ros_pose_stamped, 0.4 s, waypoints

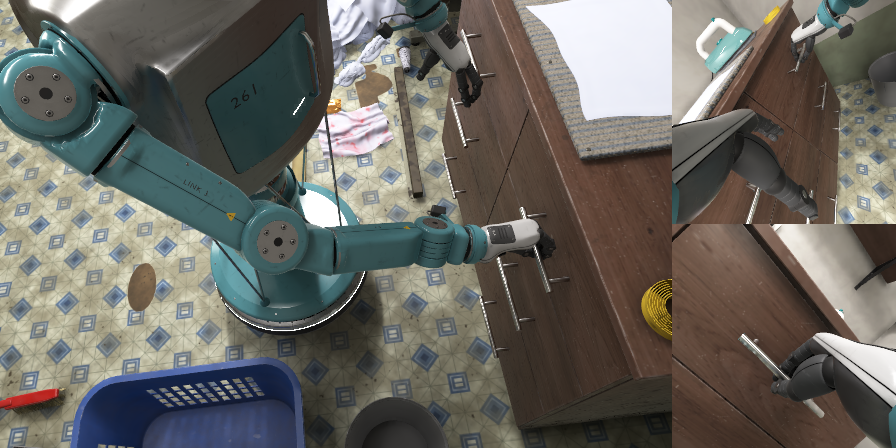R 580 162 65, 46 35 -81, 58 58 58, 0, tips 16 41 125, 21 56 126, 4 51 126. L 256 353 122, -3 0 -100, -100 0 3, 96, tips 15 12 123, 21 -106 124, 4 -106 125. Camera 599 -304 891, -37 31 -88, 77 63 -10
right_pose: {position: {x: 0.5795, y: 0.1623, z: 0.0647}, orientation: {x: 0.375, y: 0.876, z: 0.265, w: 0.150}}
right_gripper: {position: 0.0000}
right_thumb: {thumb_x: 0.0156, thumb_y: 0.0413, thumb_z: 0.1247}
right_index: {index_x: 0.0213, index_y: 0.0556, index_z: 0.1259}
right_middle: {middle_x: 0.0042, middle_y: 0.0510, middle_z: 0.1257}
left_pose: {position: {x: 0.2557, y: 0.3534, z: 0.1223}, orientation: {x: 0.707, y: -0.707, z: -0.011, w: 0.012}}
left_gripper: {position: 0.0960}
left_thumb: {thumb_x: 0.0151, thumb_y: 0.0120, thumb_z: 0.1231}
left_index: {index_x: 0.0212, index_y: -0.1056, index_z: 0.1242}
left_middle: {middle_x: 0.0041, middle_y: -0.1062, middle_z: 0.1253}

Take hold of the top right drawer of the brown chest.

right_pose: {position: {x: 0.5626, y: 0.1457, z: 0.0647}, orientation: {x: 0.375, y: 0.876, z: 0.265, w: 0.149}}
right_gripper: {position: 0.0001}
right_thumb: {thumb_x: 0.0208, thumb_y: 0.0775, thumb_z: 0.1021}
right_index: {index_x: 0.0187, index_y: 0.0255, index_z: 0.1097}
right_middle: {middle_x: 0.0051, middle_y: 0.0382, middle_z: 0.1172}
left_pose: {position: {x: 0.2555, y: 0.3531, z: 0.1223}, orientation: {x: 0.707, y: -0.707, z: -0.007, w: 0.008}}
